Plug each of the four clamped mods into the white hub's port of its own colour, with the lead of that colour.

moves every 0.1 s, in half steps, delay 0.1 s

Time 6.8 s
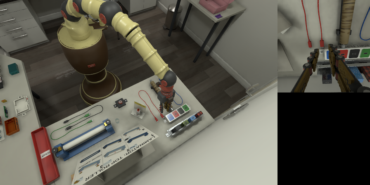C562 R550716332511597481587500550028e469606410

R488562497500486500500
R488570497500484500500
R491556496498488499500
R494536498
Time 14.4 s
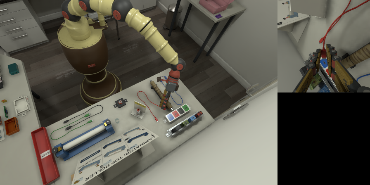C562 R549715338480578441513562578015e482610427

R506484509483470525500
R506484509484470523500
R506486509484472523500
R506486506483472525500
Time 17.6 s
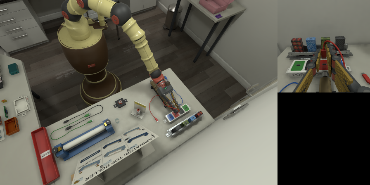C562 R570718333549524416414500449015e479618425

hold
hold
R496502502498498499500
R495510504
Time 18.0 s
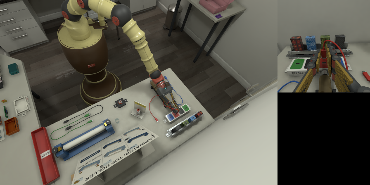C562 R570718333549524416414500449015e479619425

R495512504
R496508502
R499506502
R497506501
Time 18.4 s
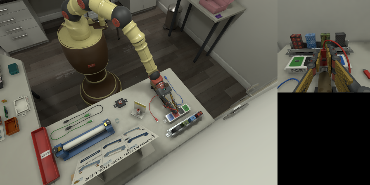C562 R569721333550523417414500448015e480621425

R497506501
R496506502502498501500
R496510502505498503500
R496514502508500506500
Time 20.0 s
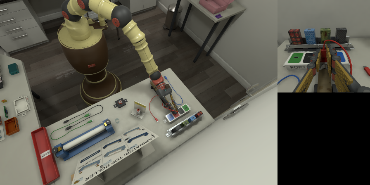C562 R569724333549531419415499448015e479619424

R495496504500500500513
R496498502
hold
hold
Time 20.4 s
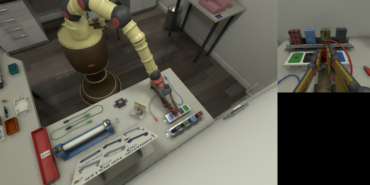C562 R569724333549530419415499448015e479620424

hold
hold
R496498502
hold
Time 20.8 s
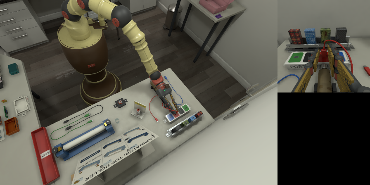C562 R569725333549531419415499448028e479620424

hold
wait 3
R499494502
hold
hold
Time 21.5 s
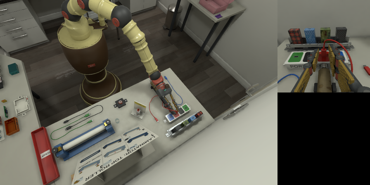C562 R569724333549531419415499448028e479619424

hold
R480484525
R464472553501502498500
R454458575507508490500
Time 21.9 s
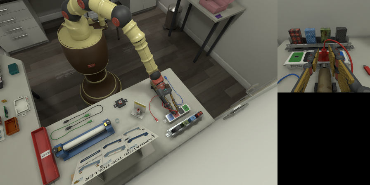C562 R567723337549531419415499448028e478615427

R452454579511514481500
R447452568514520476500
R437456554515524474500
R428460539515528474500
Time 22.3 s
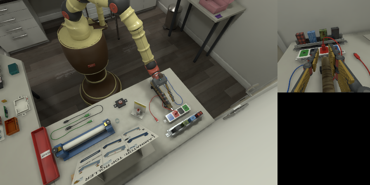C562 R557714351545531416411515458028e475602436

R420468533514530476500
R419470527513532477500
R418472525513532477500
R421474524513532477500
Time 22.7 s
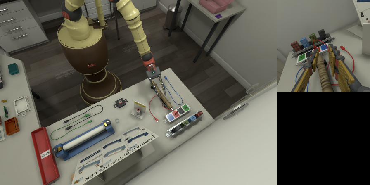C562 R542708358533533411408534479028e471593442

R419476523515532478500
R423476521513534480500
R424476519513534480500
R426478520512534479500
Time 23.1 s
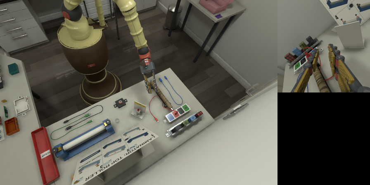C562 R526704362518538409412548503028e466585446

R427476519510534478500
R429478515510534478500
R430482511509534480500
R432486505509536480500
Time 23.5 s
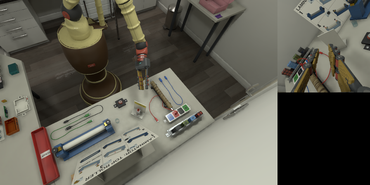C562 R512700365504543410424560526028e460578449

R432488500508536481500
R436490495506536480500
R438494492505536479500
R440496486505536479500
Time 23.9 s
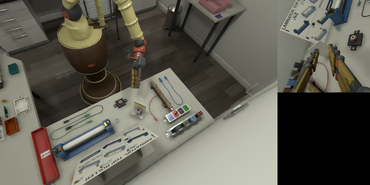C562 R499698365488548413442568545028e457575448

R443498484503536481500
R447498479503536481500
R450500478501536481500
R454500476501536481500
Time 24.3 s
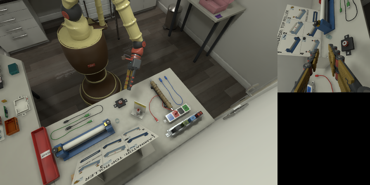C562 R488698361474553419466574559028e454574444

R454504476501536481500
R455504474501534481500
R455504474499534480500
R455502474499536480500
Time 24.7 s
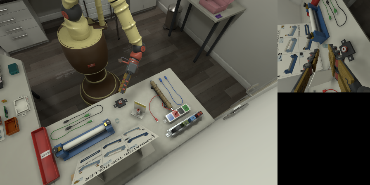C562 R479700356462557427492576564028e452575439

R455502474499536480500
R456502475498534482500
R459502475498532482500
R474500485498522489500
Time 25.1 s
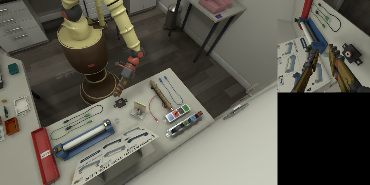C562 R471701350453562437518576562028e450576433

Re507502486
hold
hold
hold
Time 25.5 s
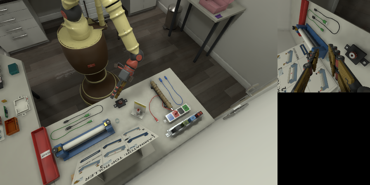C562 R469701349451563440525576560028e450576432

hold
R494498501
R494498501
hold
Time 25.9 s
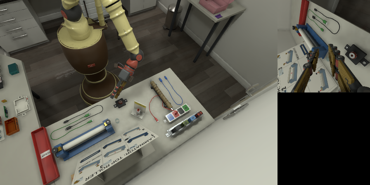C562 R468701349451563440525576560028e450576432

R497498501
hold
hold
R481498489498514492500
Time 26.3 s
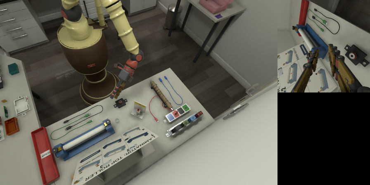C562 R468702349451563440525576560028e450576432

R463500480498528484500
R455502474498534482500
R455504474496536481500
R456502475496536481500
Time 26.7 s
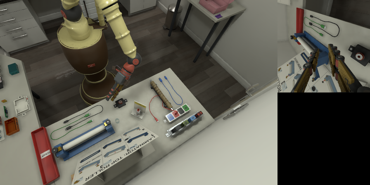C562 R460703344446568450546573551028e447576427

R459502475495536482500
R458502477495534482500
R456502475495534482500
R454502476495536482500
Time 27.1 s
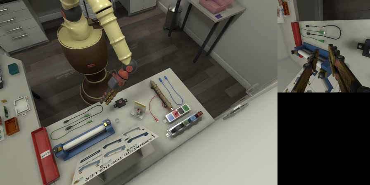C562 R452704338444574462566567534028e442577421

R455502477495536482500
R456502475494536484500
R456500475494536484500
R456502475494536484500
